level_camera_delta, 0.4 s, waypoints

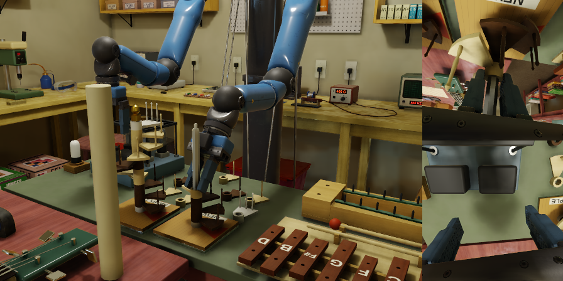R -295 276 1150, 0 100 0, 87 0 -49, 94. L -34 344 863, -34 80 -49, 82 0 -57, 25. Camera 461, 0 26 96, 100 0 0

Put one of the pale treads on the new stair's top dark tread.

R500500500 L500499500500500500520
